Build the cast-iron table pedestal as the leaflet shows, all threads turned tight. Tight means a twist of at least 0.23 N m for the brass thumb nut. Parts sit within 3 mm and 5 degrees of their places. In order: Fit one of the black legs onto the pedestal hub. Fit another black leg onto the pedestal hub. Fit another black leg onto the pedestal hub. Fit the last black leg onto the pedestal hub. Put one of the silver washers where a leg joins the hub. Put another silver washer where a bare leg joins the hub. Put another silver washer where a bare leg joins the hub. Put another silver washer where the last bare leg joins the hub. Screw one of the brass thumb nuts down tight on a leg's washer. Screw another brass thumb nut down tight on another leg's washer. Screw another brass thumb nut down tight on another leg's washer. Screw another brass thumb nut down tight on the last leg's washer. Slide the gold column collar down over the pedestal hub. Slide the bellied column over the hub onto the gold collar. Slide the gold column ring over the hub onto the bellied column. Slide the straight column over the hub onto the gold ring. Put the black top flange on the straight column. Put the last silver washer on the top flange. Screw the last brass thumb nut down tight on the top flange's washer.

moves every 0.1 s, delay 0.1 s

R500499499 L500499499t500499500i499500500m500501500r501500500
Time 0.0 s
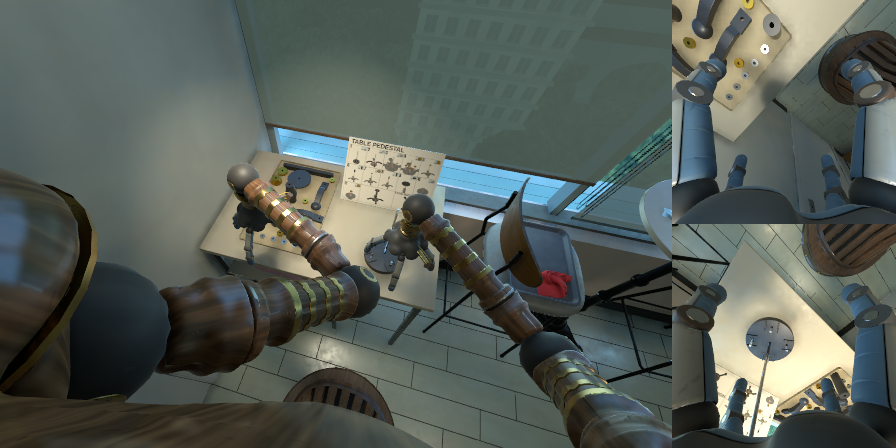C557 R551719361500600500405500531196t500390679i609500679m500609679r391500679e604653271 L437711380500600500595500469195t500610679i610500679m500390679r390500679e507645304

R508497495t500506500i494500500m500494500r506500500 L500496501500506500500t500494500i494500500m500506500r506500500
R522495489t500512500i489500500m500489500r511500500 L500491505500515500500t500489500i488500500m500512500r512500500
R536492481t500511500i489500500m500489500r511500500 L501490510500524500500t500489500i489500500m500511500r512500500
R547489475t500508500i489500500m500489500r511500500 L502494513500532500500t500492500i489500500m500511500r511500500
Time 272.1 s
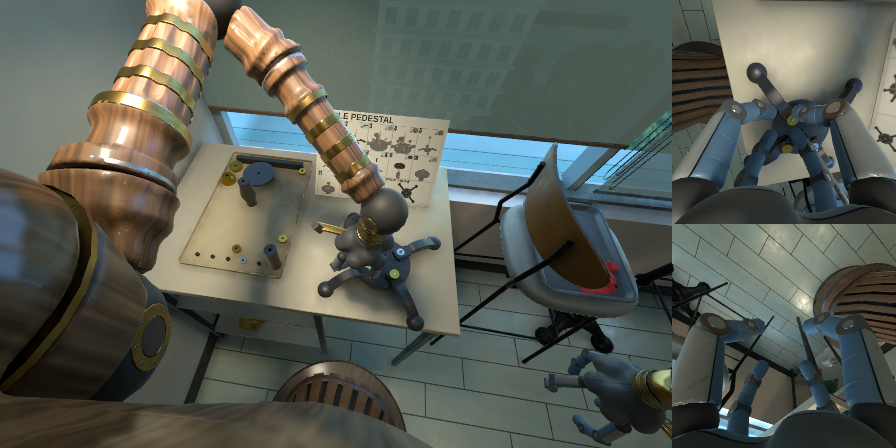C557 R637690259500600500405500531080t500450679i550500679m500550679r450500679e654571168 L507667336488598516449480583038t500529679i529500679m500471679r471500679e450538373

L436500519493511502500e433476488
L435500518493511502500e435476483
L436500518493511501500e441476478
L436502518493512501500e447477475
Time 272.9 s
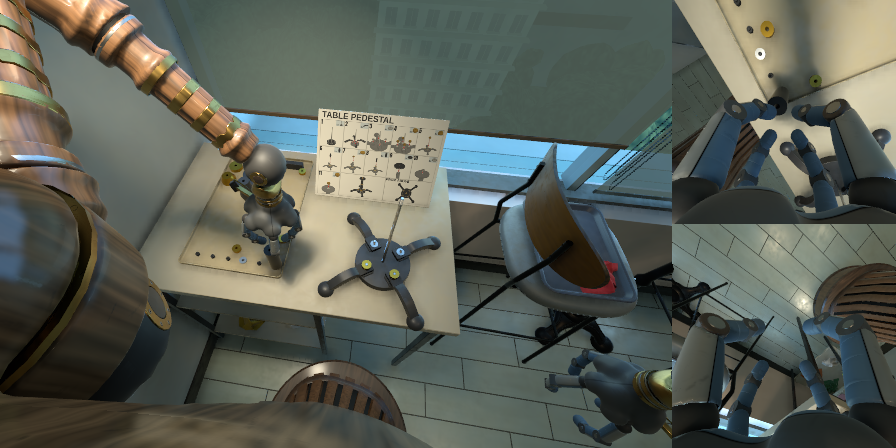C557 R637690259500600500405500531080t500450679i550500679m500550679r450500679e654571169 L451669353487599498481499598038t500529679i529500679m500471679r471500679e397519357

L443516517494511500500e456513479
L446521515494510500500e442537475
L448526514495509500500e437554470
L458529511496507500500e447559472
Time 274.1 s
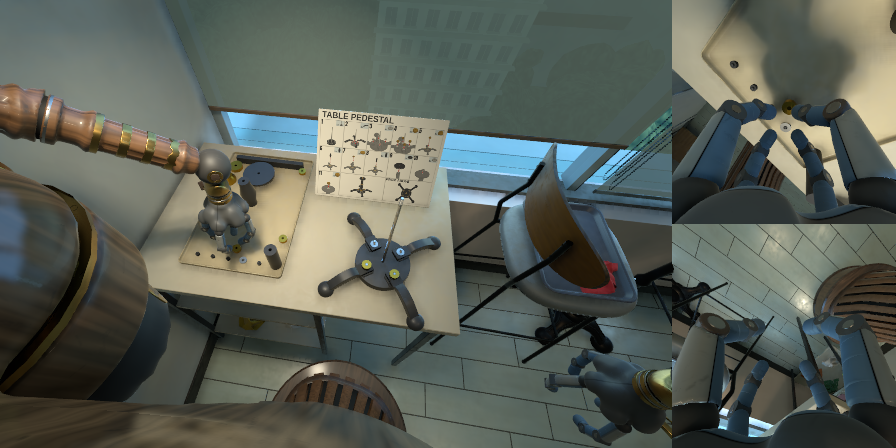C557 R637690259500600500405500531080t500450679i550500679m500550679r450500679e655571169 L417689363487599488503512599038t500529679i529500679m500471679r471500679e358548335

L500500500
hold
hold
hold
L500511499e496518498
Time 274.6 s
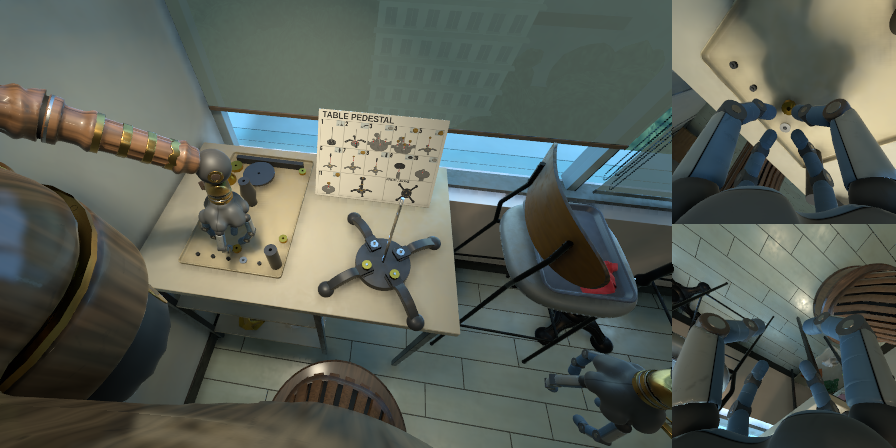C557 R638690259500600500405500531080t500450679i550500679m500550679r450500679e655571169 L417689363487599488503512599038t500529679i529500679m500471679r471500679e359548336

L500522499e493537495
L500526499e491543492
L500523499500500500500e493540491
L499518499e497527495
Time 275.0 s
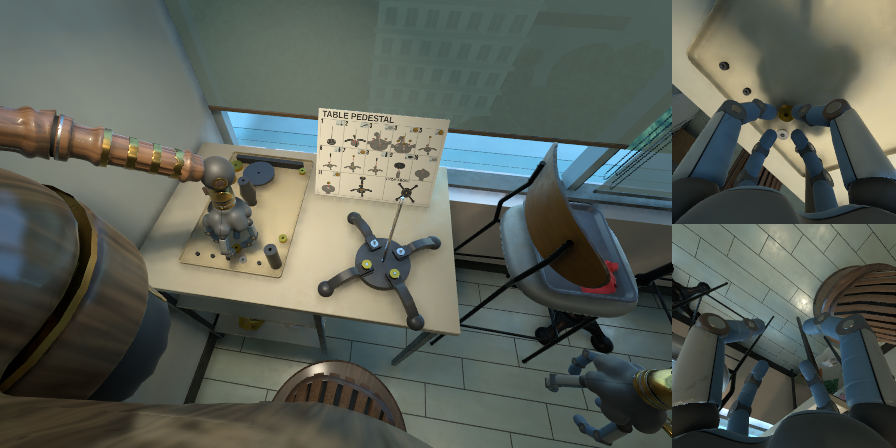C557 R637690259500600500405500531080t500450679i550500679m500550679r450500679e655570169 L418696363487598488503512599038t500529679i529500679m500471679r471500679e356560333

L500512499
L500505499
hold
hold
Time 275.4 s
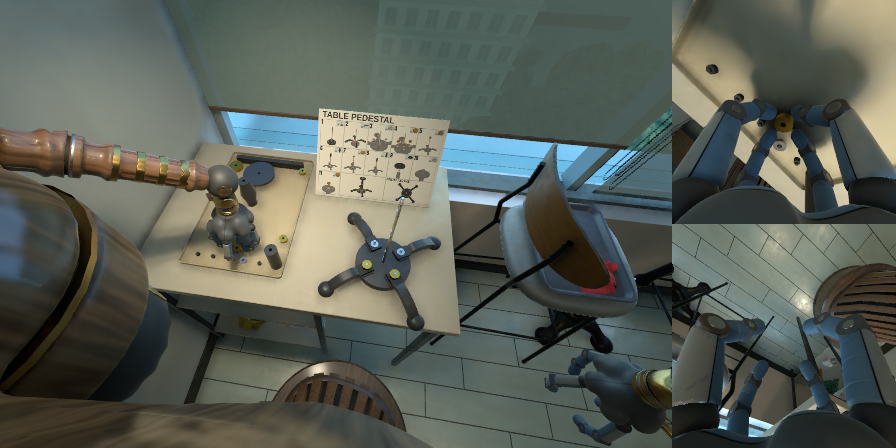C557 R638690259500600500405500531080t500450679i550500679m500550679r450500679e655571169 L418702363487598488503512599037t500528678i529500679m500471679r471500679e355568332

hold
Lt500498500i498500500m500502500r502500500
L500501499t500496500i495500500m500504500r504500500
Lt500495500m500504500r505500500
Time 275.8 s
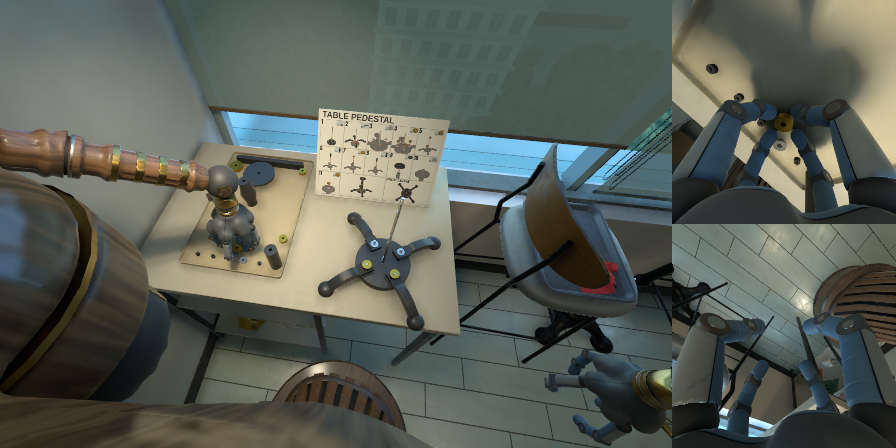C557 R638690259500600500405500531080t500450679i550500679m500550679r450500679e655571169 L418702363487598488503512599036t500528679i528500679m500472679r472500679e355568332

Lt500495500i495500500m500505500r505500500
Lt500495500i495500500m500505500r505500500
Lt500495500i499500500m500505500r505500500
Lt500495500i501500500m500505500r505500500
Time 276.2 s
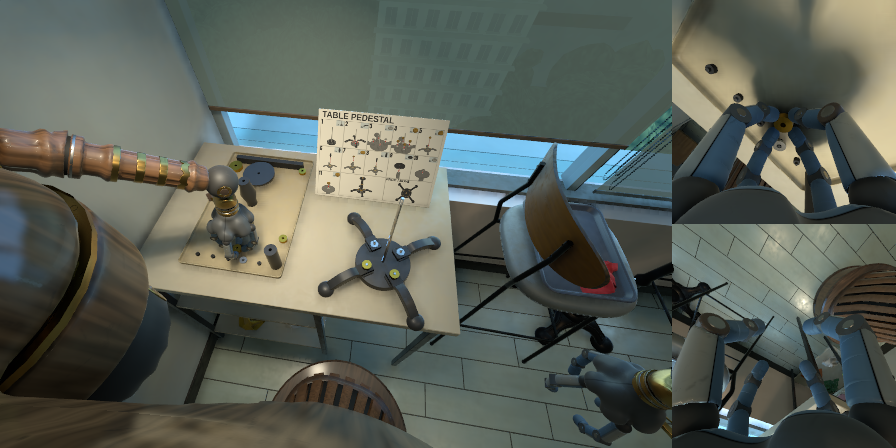C557 R638690259500600500405500531080t500450679i550500679m500550679r450500679e655571169 L418702363487598489503512599025t500522679i523500679m500477679r478500679e355568332

Lt500499499i497500499m500502499r501500499
Lt500496498i492500497m500506497r505500497
Lt500493496i488500495m499511494r509500495
Lt500491495i487500494m500513493r512500494
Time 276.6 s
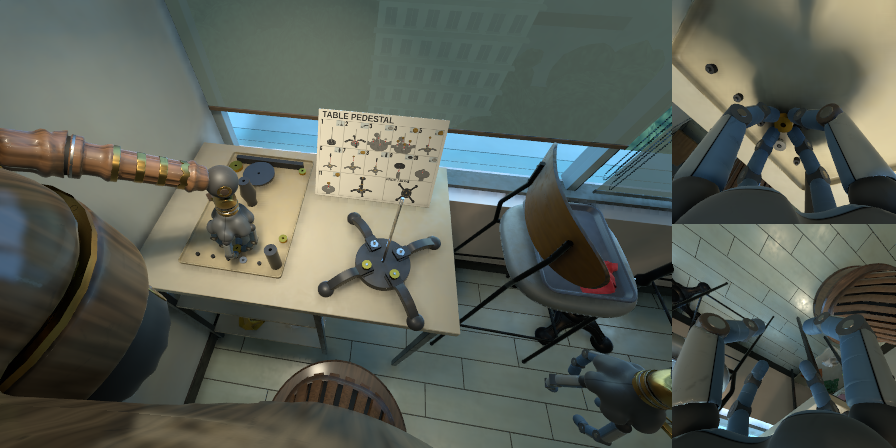C557 R637690259500600500405500531080t500450679i550500679m500550679r450500679e655571169 L418702363487598489503512599023t500521679i522500679m500478679r479500679e355568332

Li488500494
L499499499
L499492499
L501485500500499500500
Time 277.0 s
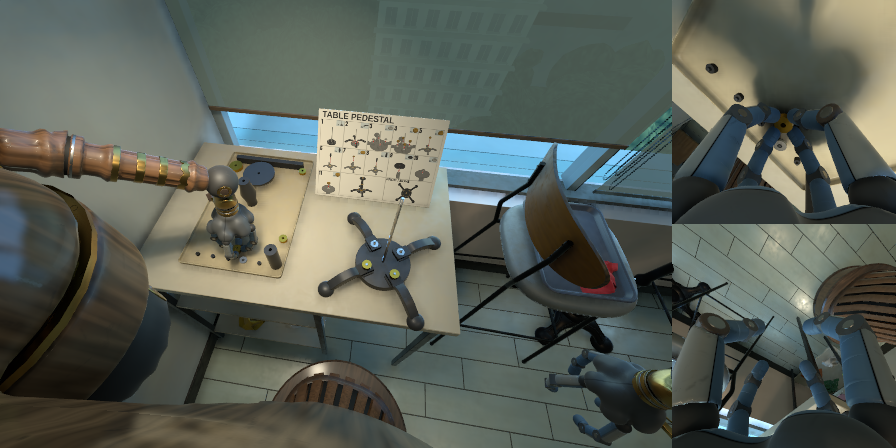C557 R638690259500600500405500531080t500450679i550500679m500550679r450500679e655571169 L418702363487598488503512599022t500520678i522500679m500479679r480500679e355568332

L506478505500497500500
L514475512500495500500
L529479522501490499500
L543485530501484499500
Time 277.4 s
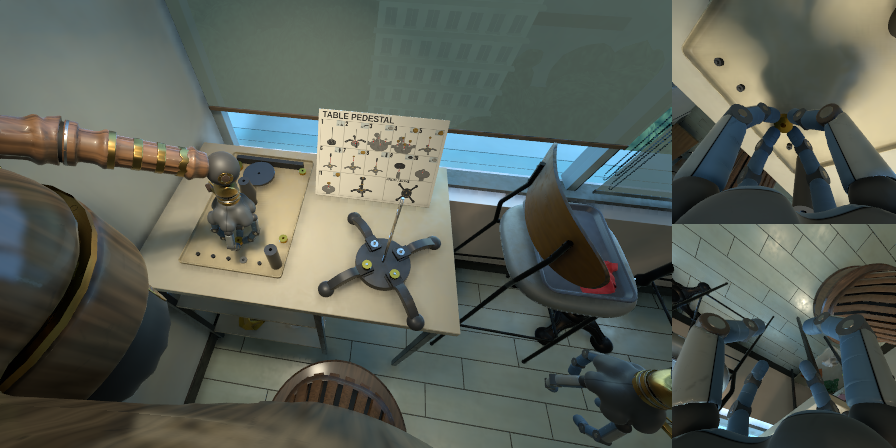C557 R638690259500600500405500531080t500450679i550500679m500550679r450500679e655571169 L423692367488599488497512599022t500520678i522500679m500479679r480500679e356563333

L551487531501482500500e530511533
L554487529501481500500e532507533
L556486524501480499500e534508531
L557486518501480499500m499512494e532509527
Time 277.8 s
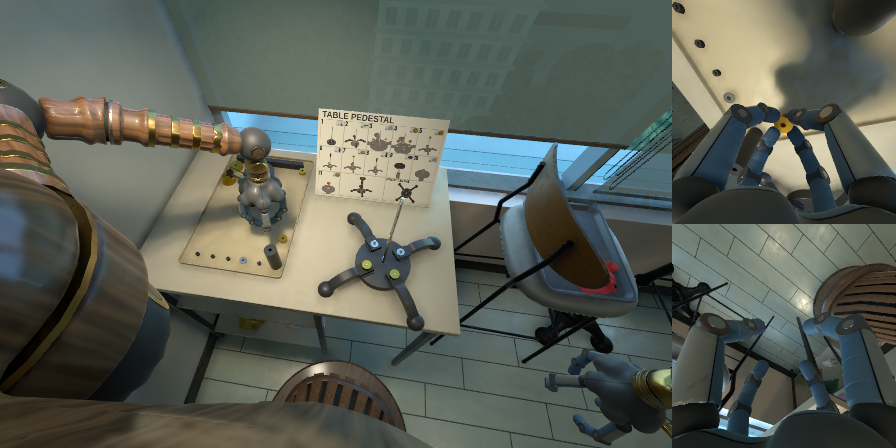C557 R637690259500600500405500531080t500450679i550500679m500550679r450500679e655571169 L445687380492599486469511595022t500520678i522500679m500479679r480500679e367567346

L558485513501480499500e534509526
L559485510501480499500e536508525
L560486507501479499500e538507524
L560486503500479499500e538506522
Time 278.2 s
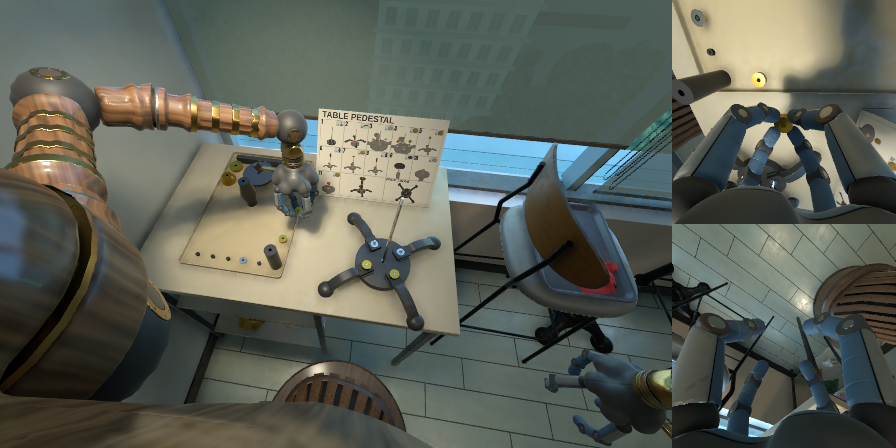C557 R637690259500600500405500531080t500450679i550500679m500550679r450500679e654571169 L472681386497599485442510581022t500520678i522500679m500479679r480500679e383570357

L559485498500480499500e538504520
L559485493500480499500e538503518
L558486487499480499500e539506516
L556488481499481499500e538505514
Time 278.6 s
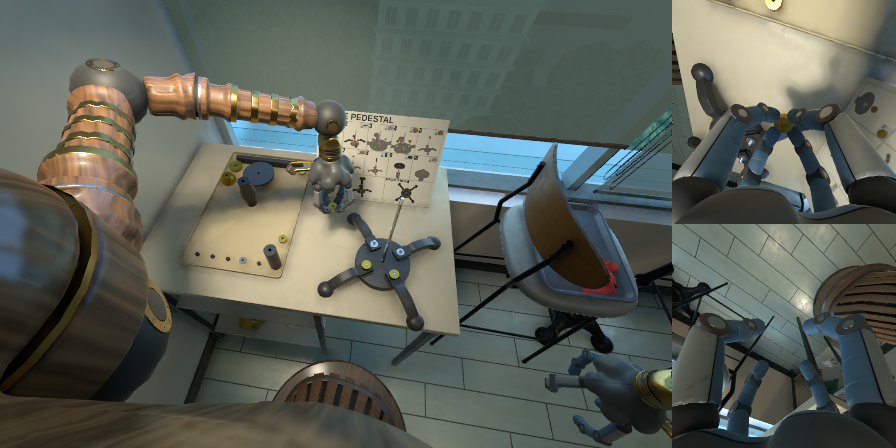C557 R637690259500600500405500531080t500450679i550500679m500550679r450500679e654571168 L499674384502599485419511558022t500520678i522500679m500479679r480500679e399572366

L551492474499484499500e537504512
L545498469499487499500
L537507467499490499500
L528514468499494499500
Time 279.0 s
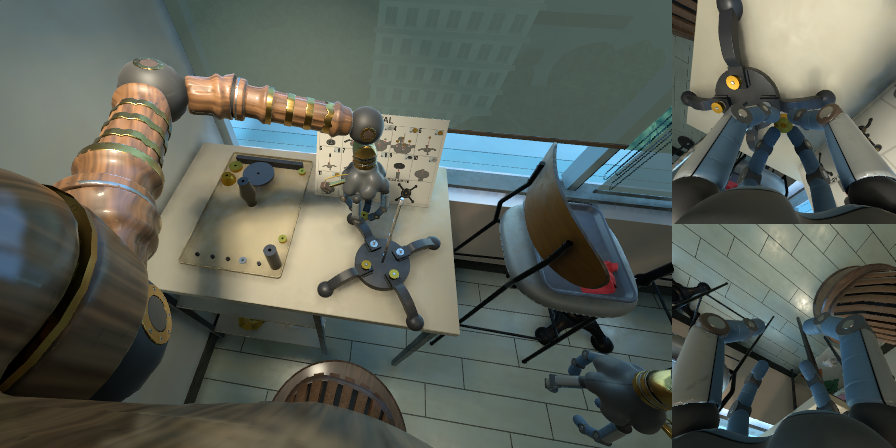C557 R637690259500600500405500531080t500450679i550500679m500550679r450500679e654571168 L521673373506599484408512538022t500520678i522500679m500479679r480500679e415574372

L517516474500497499500e517513502
L508513481e511508501
L502507490
L499502496
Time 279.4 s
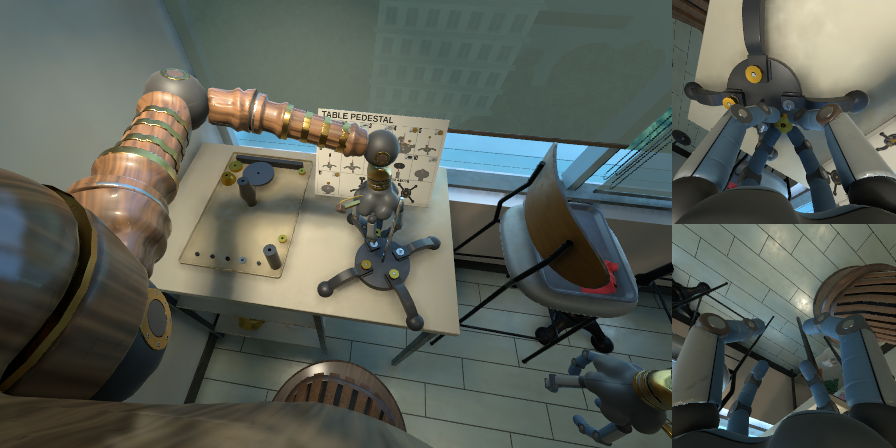C557 R637690259500600500405500531080t500450679i550500679m500550679r450500679e654571168 L528679363507599484407512534022t500520678i522500679m500479679r480500679e423579373

hold
L499499500
L499500500
L498508500499500500500
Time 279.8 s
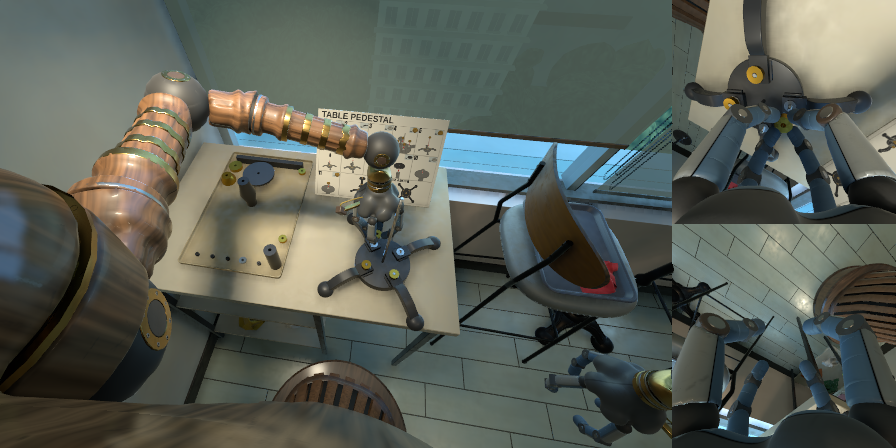C557 R637690259500600500405500531080t500450679i550500679m500550679r450500679e654571168 L528679363507598484407512534022t500520678i522500679m500479679r480500679e423580373

L497515501498500499500
L497515501498500499500
L497512501
L498507500
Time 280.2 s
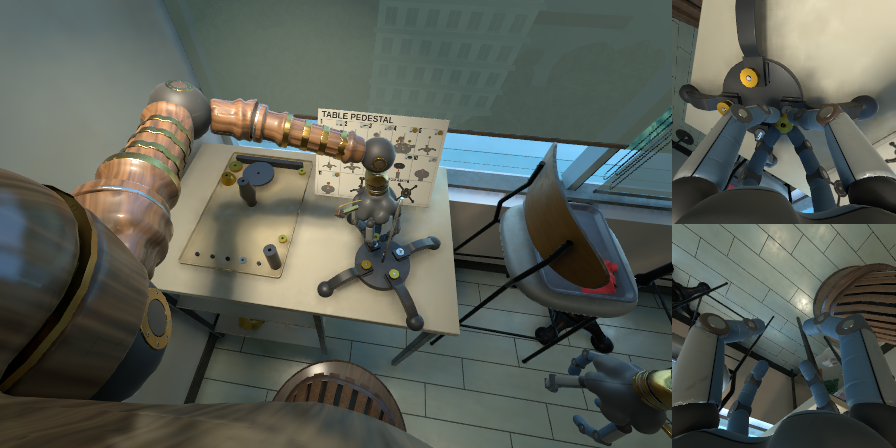C557 R637690259500600500405500531080t500450679i550500679m500550679r450500679e654571168 L528685363508598482407514534022t500520678i522500679m500479679r480500679e422584372

L499503499
hold
L498500498
L499501499i489499495m498512494r512501494
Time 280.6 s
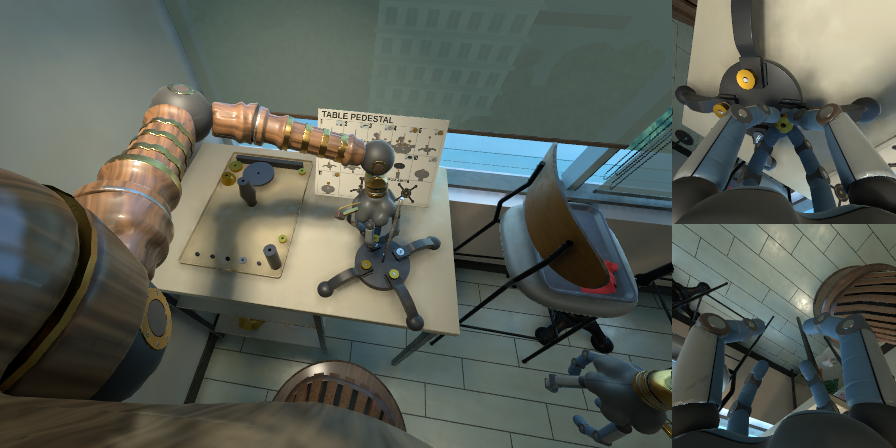C557 R637690259500600500405500531080t500450679i550500679m500550679r450500679e654571168 L527687363508598482407514534022t500520678i522500679m500479679r480500679e423585372

L500501499
L500501500
Lt499494497i491500496m500511495r510500495
L499500500t499495498i493500497m500509496r508500496
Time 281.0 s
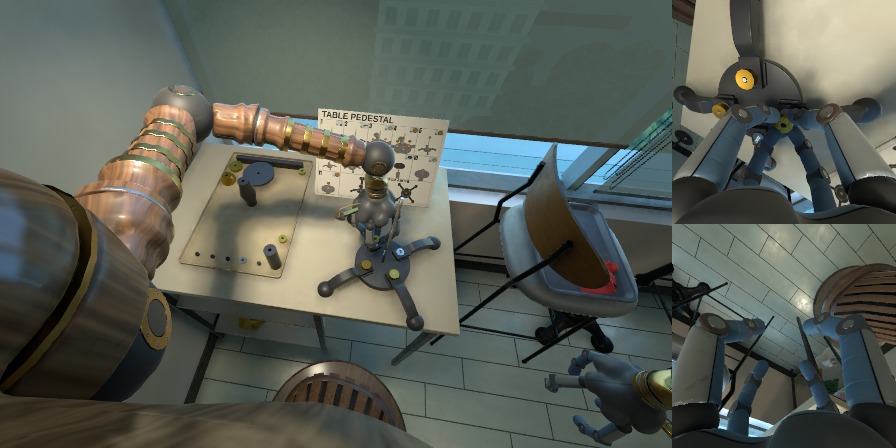C557 R637690259500600500405500531080t500450679i550500679m500550679r450500679e654571168 L528687363508598482407514534022t500520678i521500679m499479679r480501679e423586372

L498500500t499495498r509500496
Lt499495497
L497501499t499494497r509500495
L498501498e501500500
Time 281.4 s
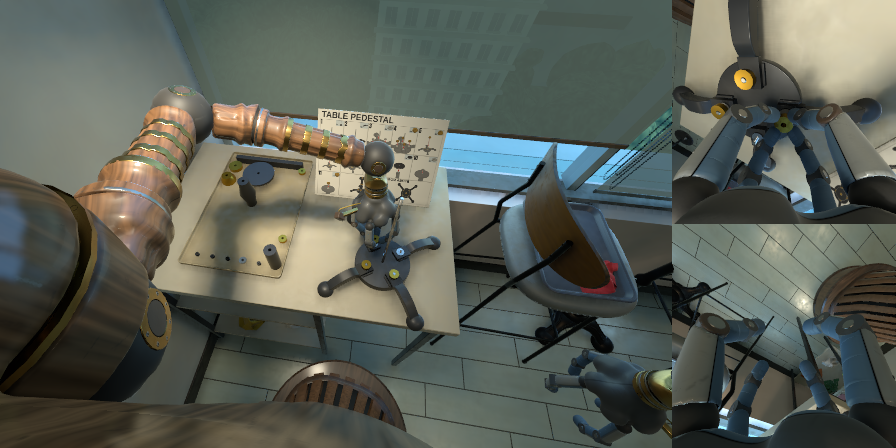C557 R637690259500600500405500531080t500450679i550500679m500550679r450500679e654571169 L527688363508598482407514534023t500521679i522500679m500479679r480501679e423586372

Le503498501
L499501499
L500502500
hold
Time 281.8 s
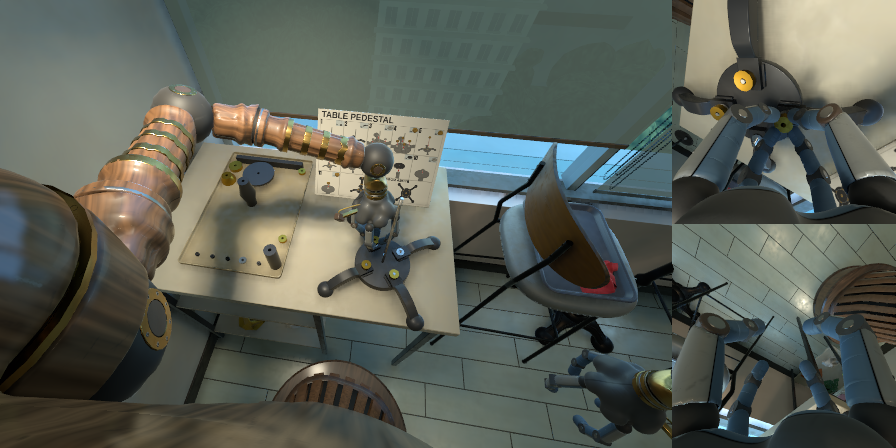C557 R637690259500600500405500531080t500450679i550500679m500550679r450500679e654571168 L527689363508598482407514534023t500521679i522500679m500479679r480501678e423586372

hold
hold
hold
L498503499
L498507499t499494497i492500496m500510495
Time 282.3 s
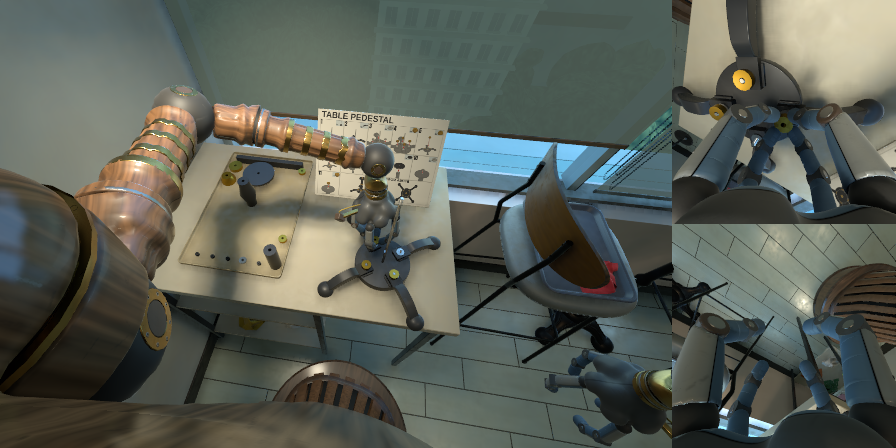C557 R637690259500600500405500531080t500450679i550500679m500550679r450500679e654571168 L528689363508598482407514534023t500521679i522500679m500479679r480501678e423586372

Lt499494497
L499502500499500500500t499493496i491501495r510499495
L499502500497500498500t499492497i489501495m499512494r511499495
L499501500495500497500t499492496i488500494m499513493r512499494
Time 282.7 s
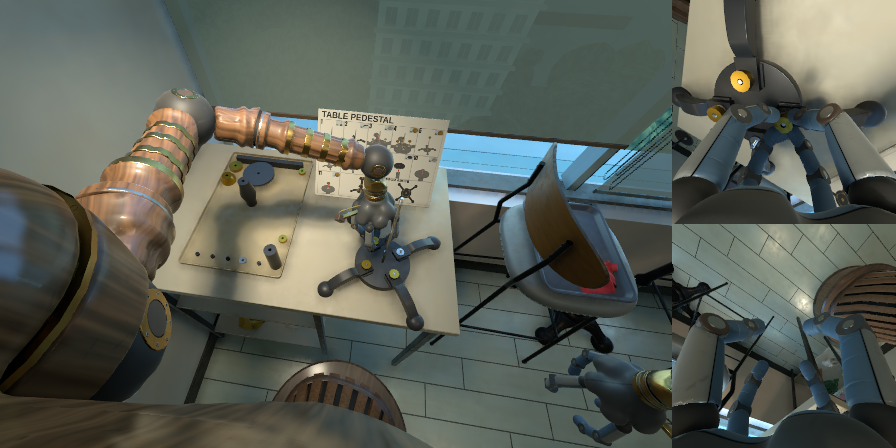C557 R637690259500600500405500531080t500450679i550500679m500550679r450500679e654571169 L528690363508598481407514534022t500521678i522500679m500479679r480500678e423587372

L499501500494500497500t499491496i487500494m499514493r513500494
L499502500495503496500t499492496
L499502499499519493500t499492496r512500494e499506498
L499502499503536489500t499492496m499514492
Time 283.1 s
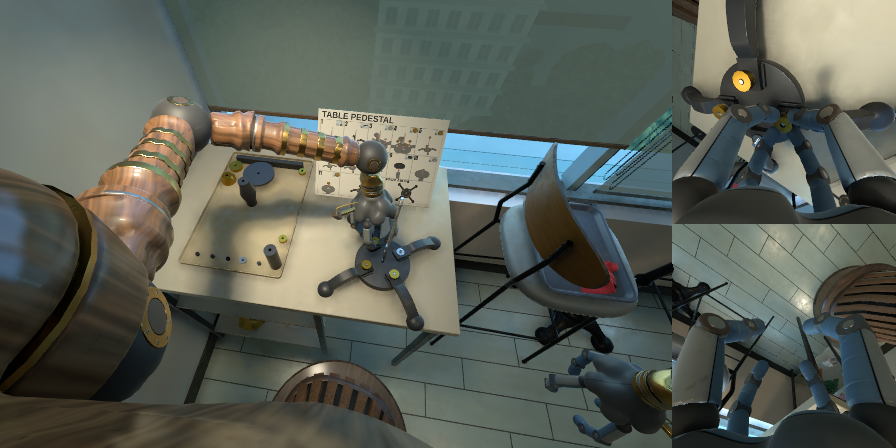C557 R637690259500600500405500531080t500450679i550500679m500550679r450500679e654571169 L528690363512596473410522537022t500520678i522500679m500479679r480500678e421591370

L500502499505544487500e503502500
L500502499506546487500
L500501498506546487500e502501500
L499501498505545486500e501501500
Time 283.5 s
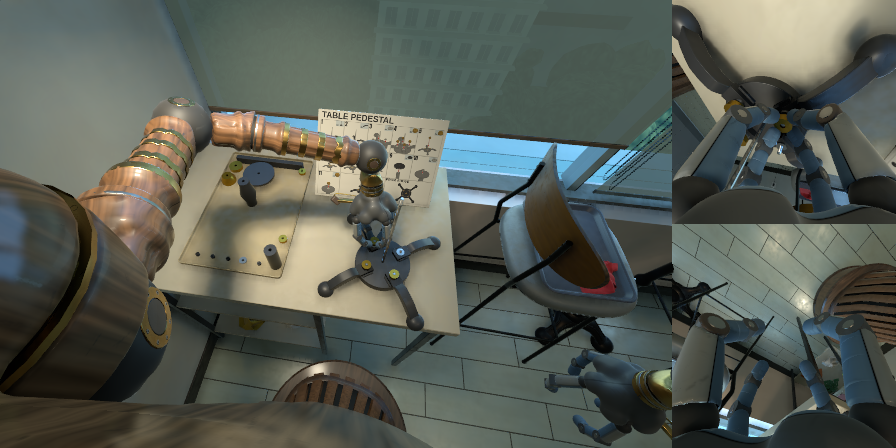C557 R637690259500600500405500531080t500450679i550500679m500550679r450500679e654571169 L528691364512596473457529585022t500519678i521499678m499478679r480500679e421591370

L500502499505545486500
L500502499506545486500t499493497i489503495m501515492r514499492e501502500
L500501498506546486500t499493497
L500502498506546486500t498493497i490504496r515498492e501501500
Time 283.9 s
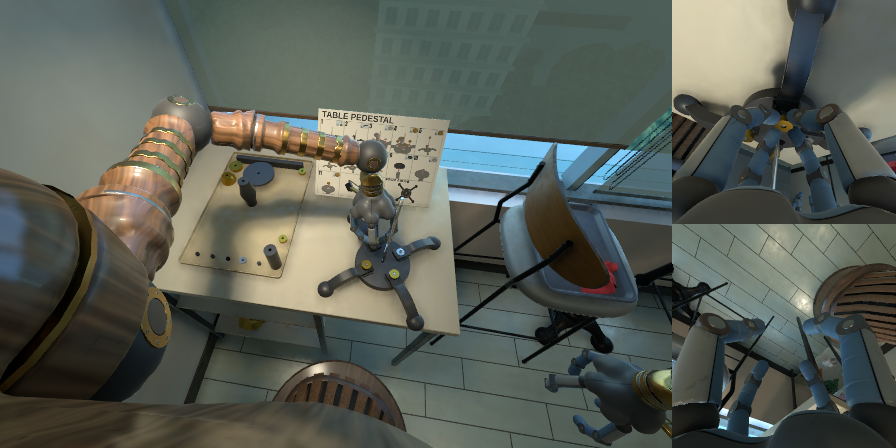C557 R637690259500600500405500531080t500450679i550500679m500550679r450500679e654571169 L528690364512595473526524594022t500520678i520498678m498478679r479501679e421590370

L500502499505545486500t498492496
L499502499505545486500t498492496i491504496m502514493
L499502499505537489500t498492496e500503499
L500502499503519494500t498491496
